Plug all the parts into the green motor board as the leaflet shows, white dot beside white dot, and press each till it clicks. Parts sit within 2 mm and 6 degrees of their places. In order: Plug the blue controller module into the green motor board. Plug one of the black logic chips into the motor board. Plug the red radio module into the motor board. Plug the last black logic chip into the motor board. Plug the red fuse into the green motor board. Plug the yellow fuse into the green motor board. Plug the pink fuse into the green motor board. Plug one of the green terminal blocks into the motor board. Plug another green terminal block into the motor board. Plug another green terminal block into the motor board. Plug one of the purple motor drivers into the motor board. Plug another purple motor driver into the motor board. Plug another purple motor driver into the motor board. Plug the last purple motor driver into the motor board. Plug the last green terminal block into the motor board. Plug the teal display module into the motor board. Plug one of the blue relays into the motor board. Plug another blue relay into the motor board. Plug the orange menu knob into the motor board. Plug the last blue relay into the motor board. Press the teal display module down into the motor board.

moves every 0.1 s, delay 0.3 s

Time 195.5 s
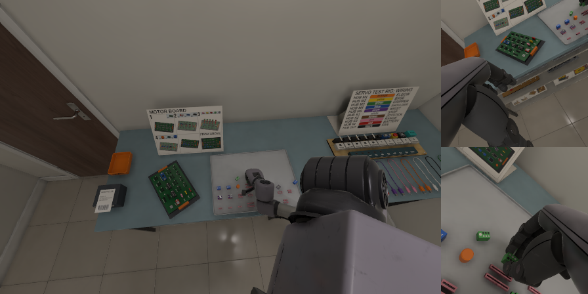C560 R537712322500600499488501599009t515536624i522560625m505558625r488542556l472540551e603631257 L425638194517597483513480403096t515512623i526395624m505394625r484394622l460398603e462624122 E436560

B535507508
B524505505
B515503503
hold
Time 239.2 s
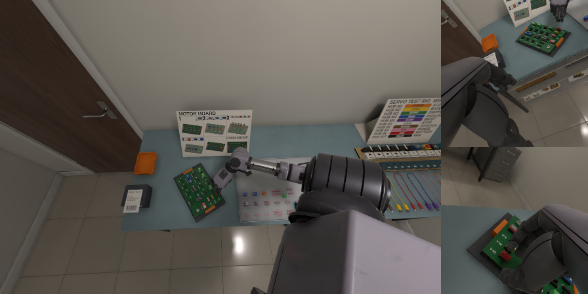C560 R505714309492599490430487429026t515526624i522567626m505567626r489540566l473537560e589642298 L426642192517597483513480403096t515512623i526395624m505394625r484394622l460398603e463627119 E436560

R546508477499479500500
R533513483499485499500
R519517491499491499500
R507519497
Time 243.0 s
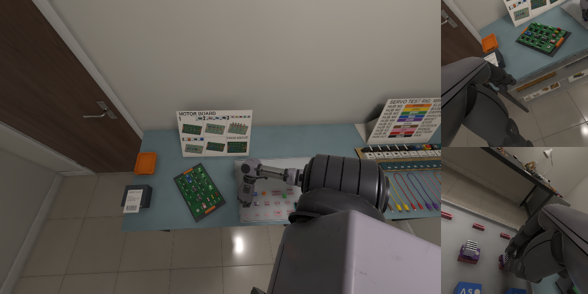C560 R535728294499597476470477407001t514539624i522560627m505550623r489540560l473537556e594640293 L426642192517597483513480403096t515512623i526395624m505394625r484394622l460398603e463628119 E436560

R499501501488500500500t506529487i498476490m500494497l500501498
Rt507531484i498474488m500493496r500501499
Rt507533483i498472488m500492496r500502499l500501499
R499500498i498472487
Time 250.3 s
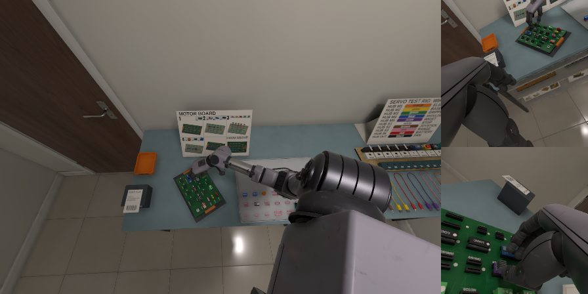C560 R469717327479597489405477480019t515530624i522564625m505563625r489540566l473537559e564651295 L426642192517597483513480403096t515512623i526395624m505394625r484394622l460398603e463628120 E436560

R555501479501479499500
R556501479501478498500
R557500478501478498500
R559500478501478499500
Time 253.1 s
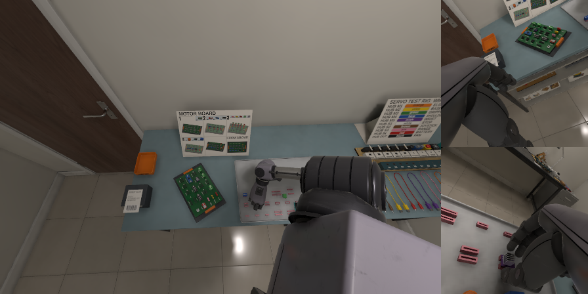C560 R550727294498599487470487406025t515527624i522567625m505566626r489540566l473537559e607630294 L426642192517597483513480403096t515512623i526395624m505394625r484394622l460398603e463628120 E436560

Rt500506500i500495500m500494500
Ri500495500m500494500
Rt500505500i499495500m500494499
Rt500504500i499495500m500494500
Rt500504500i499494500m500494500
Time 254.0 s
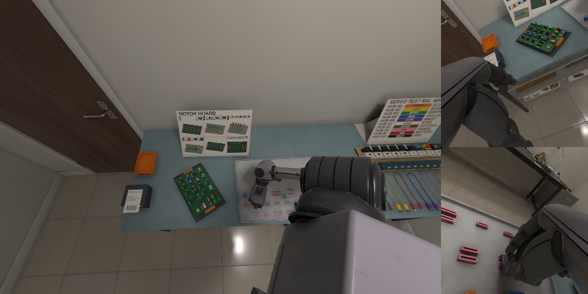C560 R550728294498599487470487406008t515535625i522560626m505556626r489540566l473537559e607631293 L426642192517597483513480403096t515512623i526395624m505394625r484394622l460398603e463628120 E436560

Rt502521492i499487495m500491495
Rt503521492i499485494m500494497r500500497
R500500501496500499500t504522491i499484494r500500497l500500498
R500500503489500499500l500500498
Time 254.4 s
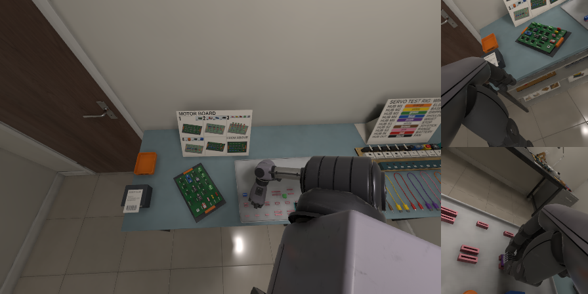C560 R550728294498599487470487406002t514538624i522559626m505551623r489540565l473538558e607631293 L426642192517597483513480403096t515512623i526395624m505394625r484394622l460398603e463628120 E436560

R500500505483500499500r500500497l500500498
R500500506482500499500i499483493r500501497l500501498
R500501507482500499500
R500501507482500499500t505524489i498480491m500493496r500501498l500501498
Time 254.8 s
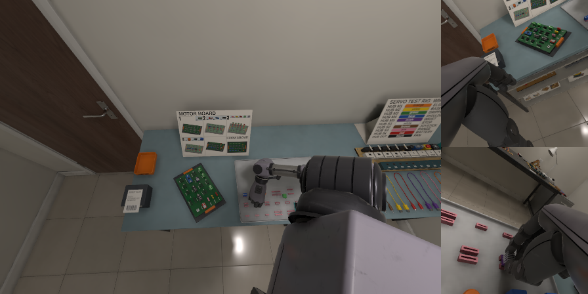C560 R550728294499597477470477407001t514539623i522560626m505550623r489540561l473538555e605632296 L426642192517597483513480403096t515512623i526395624m505394625r484394622l460398603e463628120 E436560

R500500506486500500500t505526488i498476490m500491495r500501498l500501498
R500500503492499500500t504522490i498478491m500493496
Rt505525488i498476490m500491495r500501499
Rt505523489m500492496r500501499l500501499
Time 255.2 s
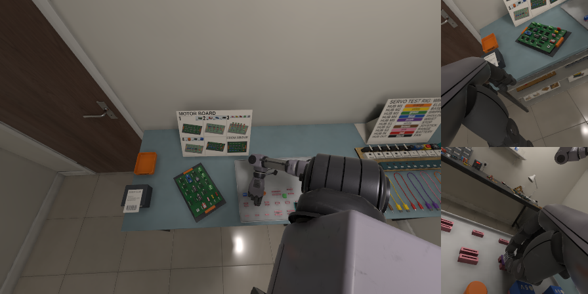C560 R550728295499588452469454417000t514540623i522561626m505550623r488541558l473539553e594638301 L426642192517597482513480403096t515512623i526395624m505394625r484394622l460398603e463628120 E436560

Rt504518493i498479492m500495498r500501499
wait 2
R501499501i498479491
hold
Rt505520492i498478491m500494497
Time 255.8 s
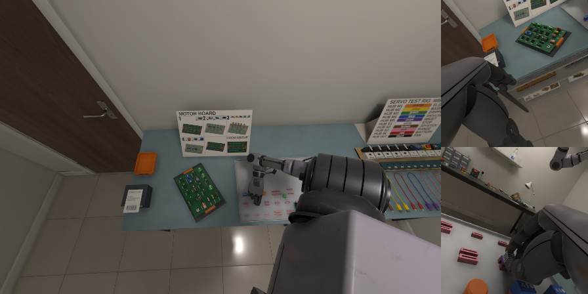C560 R550728296499586449470451418000t514541623i522561627m505550623r488543555l472540551e590640302 L426642192517597483513480403096t515512623i526395624m505394625r484394622l460398603e463628120 E436560

Rt505523490i498476490m500492496
Rt506526487i498474489m500491495
R501499500501500500500t506527486i498474488
R501497499507500500500
R501496496514500500500t506524489i498475489m500493496
R501495495518501500500t505519492i498478490m500495497
R501494494519501501500t506522490i498477490m500494497
R500495494518500502500t506526487i498476489m500493496
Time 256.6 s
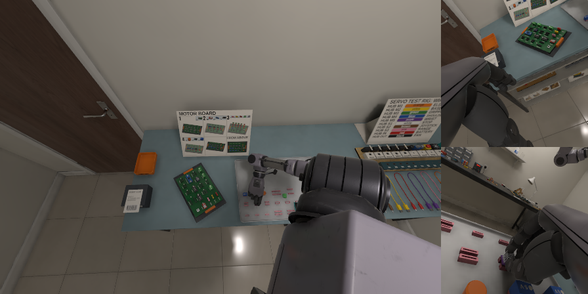C560 R550728296499588453470455416000t514541623i522561627m505549623r488543555l472540551e593638301 L426642192517597483513480403096t515512623i526395624m505394625r484394622l460398603e463628120 E436560

R500494494515500501500t506528486i498476489
R500489496509500501500
R500485499t505521491i498479491m500498499
R499483501t504519493i498480492m500499500
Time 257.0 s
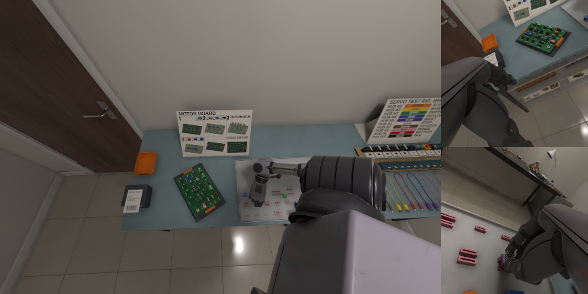C560 R550726294499598481470481406000t515540623i522560626m505548623r488543555l472540551e605631297 L426642192517597483513480403096t515512623i526395624m505394625r484394622l460398603e463627119 E436560

R498482501500501500500m500499499
R491480504500504500500t504519492
R481479509500507500500
R463481518500512500500
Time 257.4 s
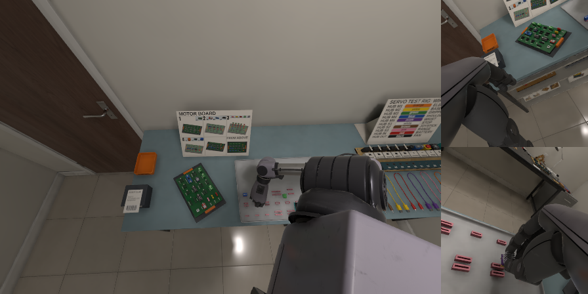C560 R550720294498599486470486406000t514539624i522560626m505549623r488543555l472540551e611625298 L426642192517597483513480403096t515512623i526395624m505394625r484394622l460398603e463628119 E436560

R448487524500517501500
R439493528500520501500
R438498528499522500500t505521491i498479491m500498499
R437500529500522500500t505524489i498478490m500496498
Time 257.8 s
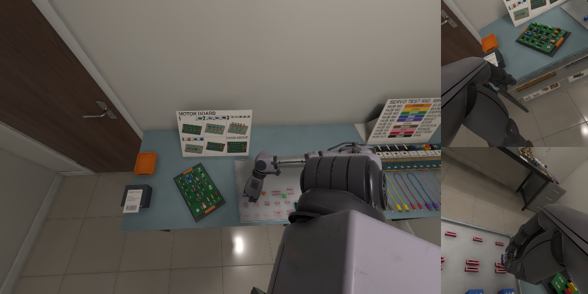C560 R539712300497599487457487410000t514539624i522560626m505549623r488543555l472540551e611620306 L426642192517597483513480403096t515512623i526395624m505394625r484394622l460398603e463628120 E436560

R436501529500522500500t506527487i498476489m500495497
R437501529501522501500t506528486i498475488m500494497
R436500529501522501500
R437500529501522500500
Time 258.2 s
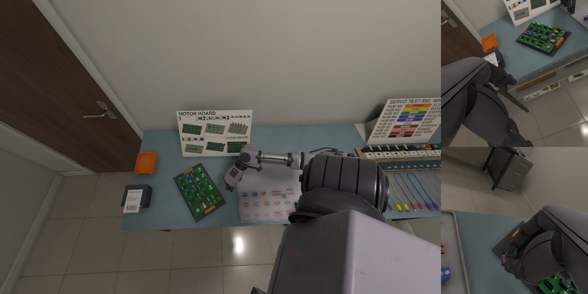C560 R516710310493599488435486425000t514539624i522560626m505549623r488543555l472540551e599631307 L426642192517597482513480403096t515512623i526395624m505394625r484394622l460398603e463628120 E436560

R437501529501522500500
R437506529501521500500
R442510526501520500500
R455514519501515500500
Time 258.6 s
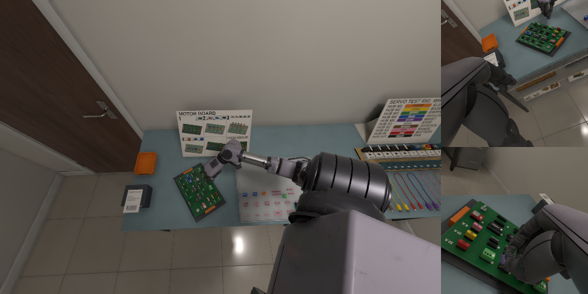C560 R489710323490599490415486449000t514540623i522560626m505548623r488543555l472540551e580644303 L426642192517597482513480403096t515512623i526395624m505394625r484394622l460398603e463628120 E436560

R471515512501510500500
R487511506501505500500m500496498
hold
Rt506525489i498476489m500497499
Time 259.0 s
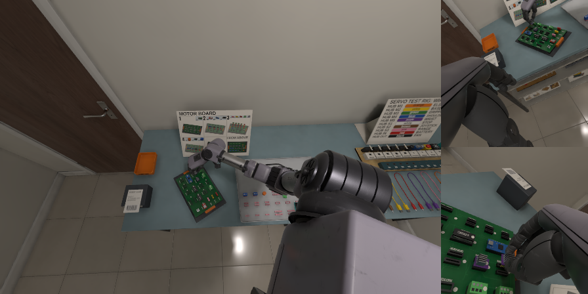C560 R464715335488599493404486476000t514540623i522560626m505548623r488543555l472540551e557650299 L426642192517597482513480403096t515512623i526395624m505394625r484394622l460398603e463628120 E436560

Rt505518492i498479491m500501500
R500500500501500500500
hold
R501504501498499501500
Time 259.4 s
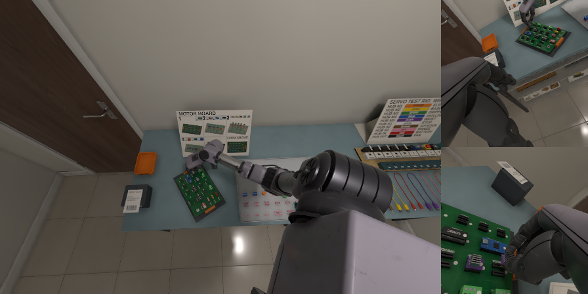C560 R462717336487599494403486479000t515540623i522560626m505549623r488543555l472540551e552651298 L426642192517597483513480403096t515512623i526395624m505394625r484394622l460398603e463628120 E436560

R502509502494498502500
R501511504494498502500
R500509502
R500509500
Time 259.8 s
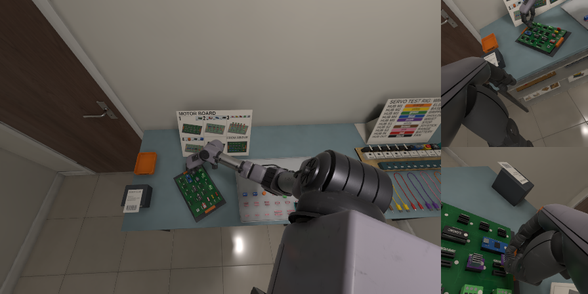C560 R462718336487599492404485478001t515539623i522560626m505549623r488543555l472540551e552651299 L426642192517597483513480403096t515512623i526395624m505394625r484394622l460398603e463628120 E436560

R500508499
R500507500
R500507500
R500508500
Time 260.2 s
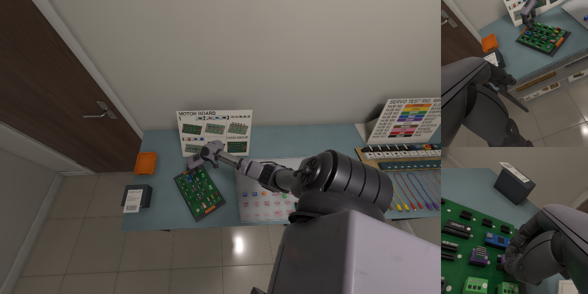C560 R463722336485598488404483477001t515539623i522560626m505549623r488543555l472540551e550650302 L426642192517597482513480403096t515512623i526395624m505394625r484394622l460398603e463628120 E436560

R501510500t504522491i498478490m500499500
R501511500500500499500t505526489i498476489m500498500
Rt504530485i498481492m500491494
R502507500
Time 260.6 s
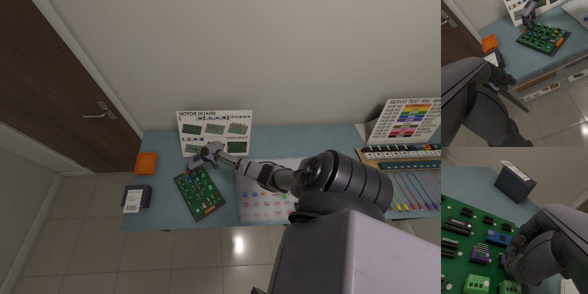C560 R462724336485598488404482477000t515539623i522559626m505549623r488543555l472540551e548650302 L426642192517597483513480403096t515512623i526395624m505394625r484394622l460398603e463628120 E436560

R502502499
R500498499m500494496
R499496500
R499496500t504525488i498480492m500495497
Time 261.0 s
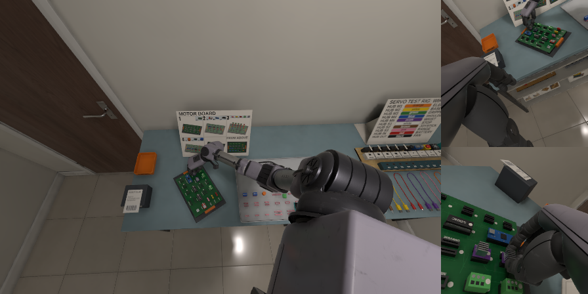C560 R463724336485598488404483477000t515541622i522561626m505546621r488543555l472540551e548650302 L426642192517597483513480403096t515512623i526395624m505394625r484394622l460398603e463628120 E436560

Rt504521491i499482494m500497499
Rt504524489i498481493m500495498
Rt505527487i498479492m500494497
Rt505528486i498478491m500493496
Rt502515494i499489496m500497498
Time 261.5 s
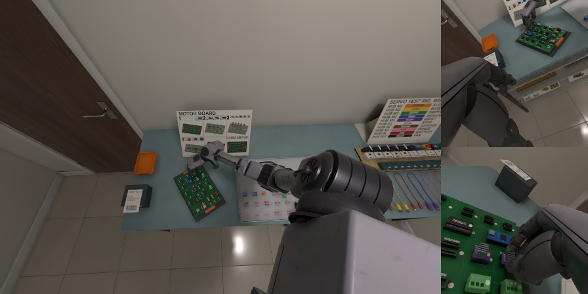C560 R463723336486598488404484477000t514540623i522561626m505546621r488543555l472540551e549650302 L426642192517597483513480403096t515512623i526395624m505394625r484394622l460398603e463627120 E436560

R499499500t500499500i500501500m500501500
hold
R500498500i500501500m500502500
R500496500t500500499i500501500
R500493500i500501500m500502500
R500489500t500496500i500504500m500506501r500500501
R501485500t500493500i500503499m500512502r500498505l500499504
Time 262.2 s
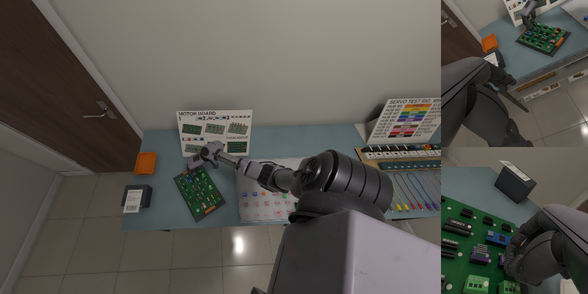C560 R462723336486598488404483477002t515538623i522563627m505547621r488543555l472540551e549650302 L426642192517597483513480403096t515512623i526395624m505394625r484394622l460398603e463628120 E436560

R501487500t500494501i500501499m500512503r500497506
R501494500i500498499m500509502r500497507l500499504
Rm500505502r500499506l500499504
R500500500l500499504
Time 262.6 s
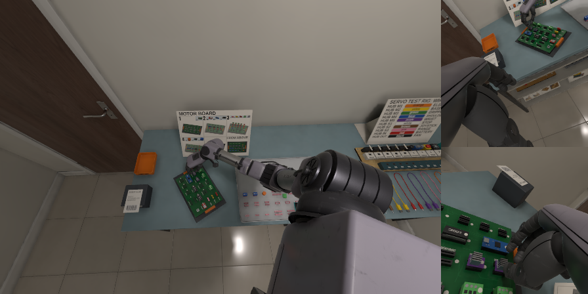C560 R462717336486598488404483477013t514533623i522566626m505556623r488541558l472539553e551650302 L426642192517597483513480403096t515512623i526395624m505394625r484394622l460398603e463628120 E436560

Rl500499504
hold
Rt501499501
R499501500
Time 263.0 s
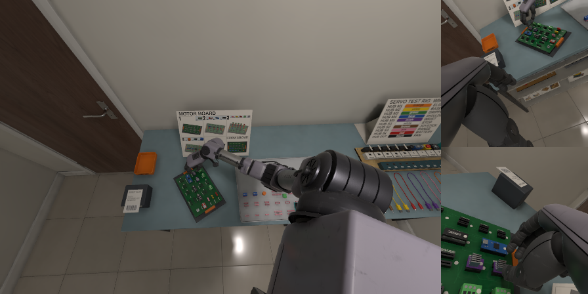C560 R463716336486598488404483477017t514531624i522564625m505563625r489540565l473538557e552650302 L426642192517597483513480403096t515512623i526395624m505394625r484394622l460398603e463628120 E436560

hold
hold
Rr500500501
hold
Rt500499500i500501500m500502500
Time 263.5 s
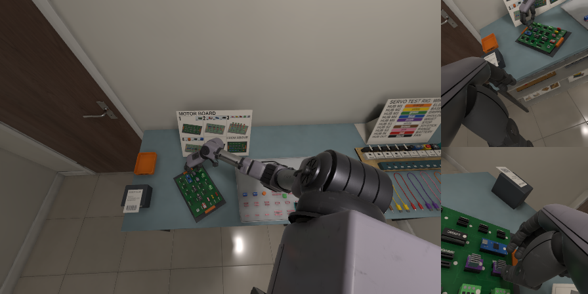C560 R462717336486598488404483477019t515530625i522564625m505563625r489540566l473538560e552650302 L426642192517597483513480403096t515512623i526395624m505394625r484394622l460398603e463628120 E436560

Rt500497500i500503500m500504500
hold
hold
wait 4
B498499497
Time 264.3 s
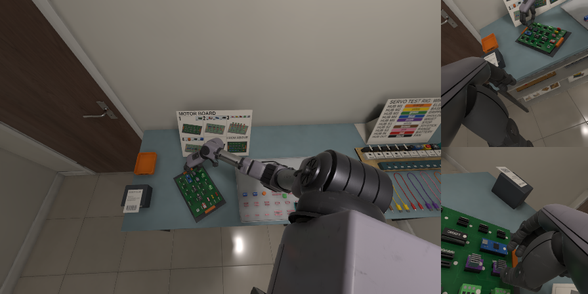C560 R462717336486598488404483477025t515527625i522567625m505567625r489540566l473538560e552650302 L426642192517597483513480403096t515512623i526395624m505394625r484394622l460398603e463628120 E436560

B494497490
B487495479
B480492468
B474490457
B469487447
B464486439
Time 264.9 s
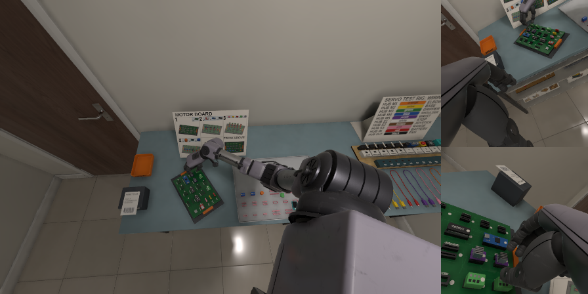C559 R467714336486598488404483478025t515527625i522567625m505567625r489540566l473538560e557647301 L430640191517597482512480403096t515512623i526395624m505394625r484394622l460398603e467625119 E436560

B459484432
R502501499 B456484428
B453483423
B452483420
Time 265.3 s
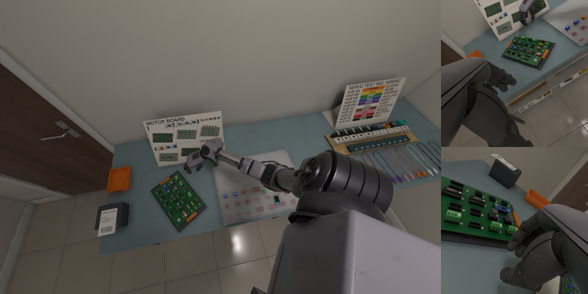C560 R467715338485598488404483479025t515527625i522567625m505567625r489540566l473538560e557648301 L429640194517597482511480403096t515512623i526395624m505394625r484394622l460398603e465626121 E436560

B452482419
B452483420
B454483424
B456484427
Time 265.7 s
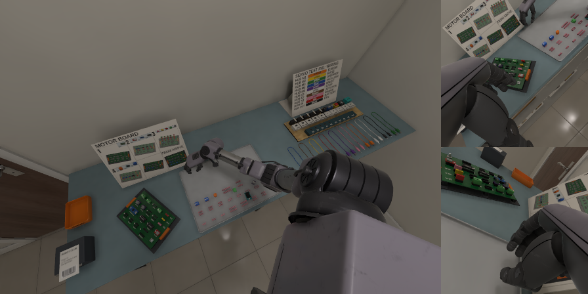C560 R466714338485598488404483480025t515527625i522567625m505567625r489540566l473538560e554647301 L426640194517597482510480403096t515512623i526395624m505394625r484394622l460398603e461625121 E436560

B460485433
B465487440
B470488449
B476490459
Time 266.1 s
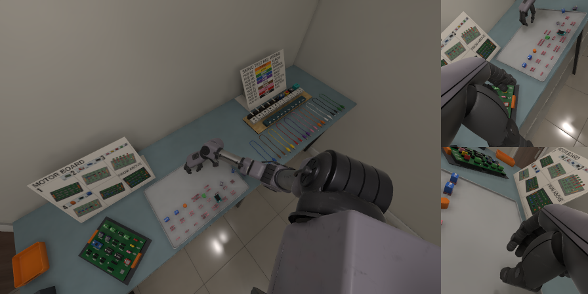C560 R468715338485598488404483479025t515527625i522567625m505567625r489540566l473538560e556648302 L429641194517597482511480403096t515512623i526395624m505394625r484394622l460398603e464627121 E436560

B481492469
B488495480
hold
hold
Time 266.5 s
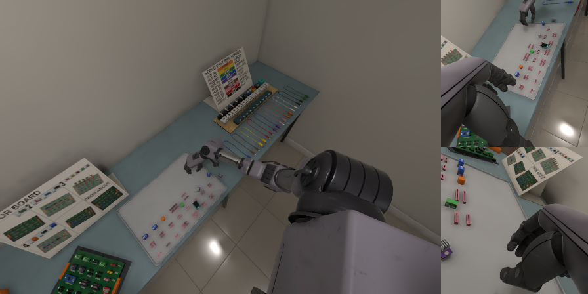C560 R468717335485598488404483478025t515527625i522567625m505567625r489540566l473538560e557650300 L431642191517597482512480403096t515512623i526395624m505394625r484394622l460398603e467628119 E436560

hold
hold
hold
hold
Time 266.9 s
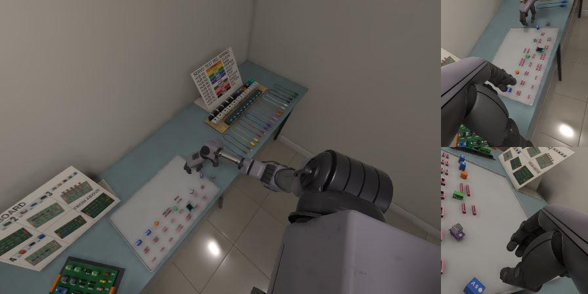C560 R462716337486598488404483476025t515527625i522567625m505567625r489540566l473538560e551649303 L427641192517597483514480403096t515512623i526395624m505394625r484394622l460398603e465627120 E436560

hold
R507502499500496500500
R517504498501492500500
R532507497502485500500
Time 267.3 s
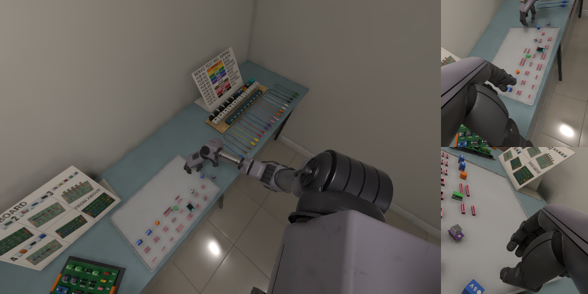C560 R462716337486598488404483476025t515527625i522567625m505567625r489540566l473538560e552649303 L427641192517597483514480403096t515512623i526395624m505394625r484394622l460398603e465627120 E436560

R543509496503479500500
R547508495503477500500
R546506495503477500500
R536507496502482500500
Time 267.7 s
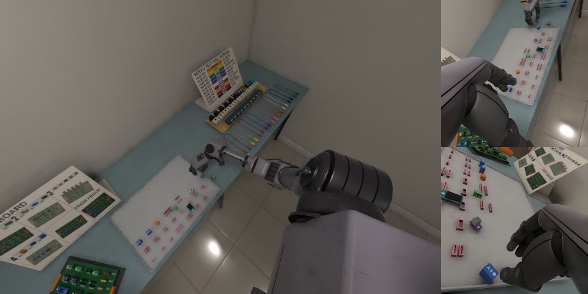C560 R471718336488599488409484461025t515527625i522567625m505567625r489540566l473538560e556648305 L427641192518597483514480403096t515512623i526395624m505394625r484394622l460398603e465626120 E436560

R524508498501488500500
R511506499500494500500
hold
hold
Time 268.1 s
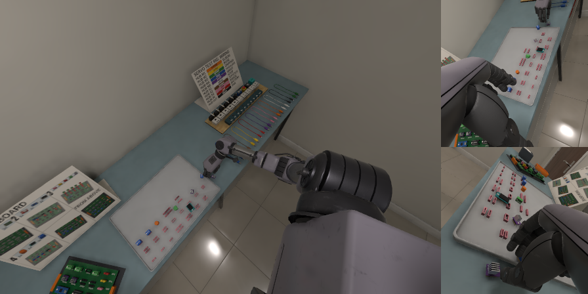C560 R489721334491599489424486436025t515527625i522567625m505567625r489540566l473538560e565644309 L427641192518597483514480403096t515512623i526395624m505394625r484394622l460398603e465626120 E436560

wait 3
R499500500
hold
R499500500
hold
hold
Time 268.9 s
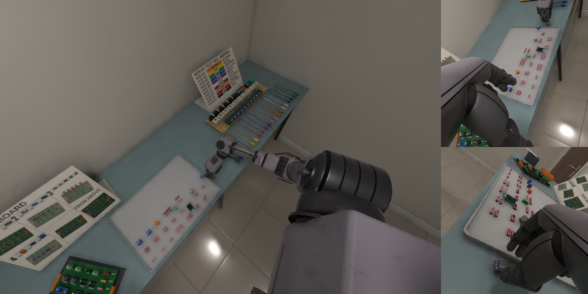C560 R490722334491599489426486434025t515527625i522567625m505567625r489540566l473538560e565644310 L427641192517597483514480403096t515512623i526395624m505394625r484394622l460398603e465627120 E436560

R500503500501501500500
R500507500
R501511499
R500512500
R500509500
R500505500
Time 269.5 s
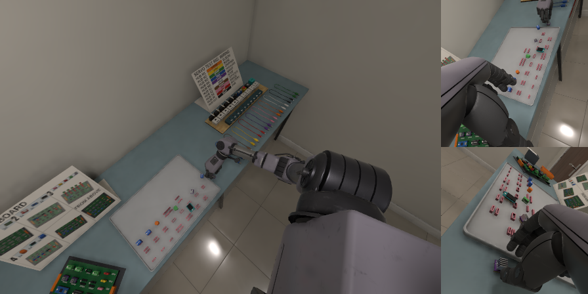C560 R490724334491599490426487434025t515527625i522567625m505567625r489540566l473538560e565645309 L427641192518597483514480403096t515512623i526395624m505394625r484394622l460398603e465627120 E436560

hold
hold
hold
Rt500506500i500496500m500497500
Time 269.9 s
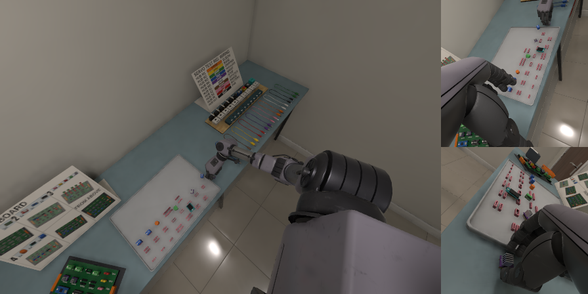C560 R490727334491599490426487434025t515527625i522567625m505567625r489540566l473538560e562645309 L427641192517597483514480403096t515512623i526395624m505394625r484394622l460398603e465627120 E436560

Rt500507500i500495500m500495500
Rt500507500i499495500m500495500
Rt500506500i499495500m500495500
Rt500506500i499495500m500495500
Rt500506500i499494500m500495500
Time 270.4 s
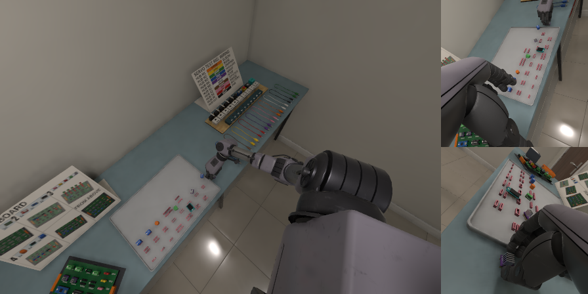C560 R490727334491599490426487434021t515529625i522565625m505565625r489540566l473538560e562645309 L427641192517597483514480403096t515512623i526395624m505394625r484394622l460398603e465627120 E436560

Rt500501499i500499499m500495500
Rm500495500
Rm500495500
Rt500504499i500498500m500500499
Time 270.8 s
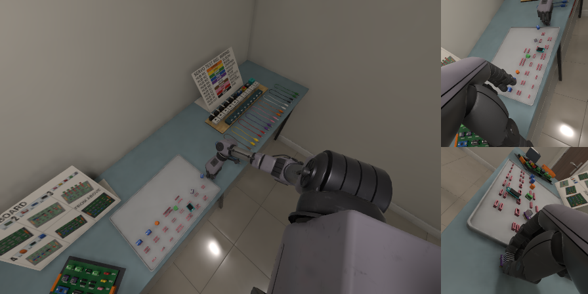C560 R490727334491599490426487434008t515536625i522560626m505558625r489540566l473538560e562645309 L427641192517597483514480403096t515512623i526395624m505394625r484394622l460398603e465627120 E436560

Rt501516495i499492498m500496497r500500498l500500499
Rt503527489i499486495m500491494r500500497l500500497
Rt505533484i498481492m500487492
Ri498479491m500489494r500500497
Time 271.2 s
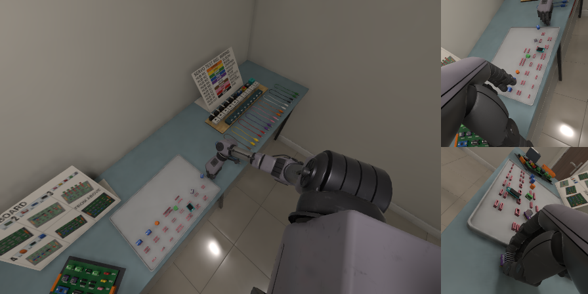C560 R490727334491599490426487434006t515535625i522561625m505553625r489540566l473538560e562645309 L427641192517597483514480403096t515512623i526395624m505394625r484394622l460398603e465626120 E436560

R500498500t505526488i498480492m500492496r500500497l500500498
R500495500t504519492i499483494m500496499l500500498
R500489500t505520492r500500497l500500498
R500480500l500500498
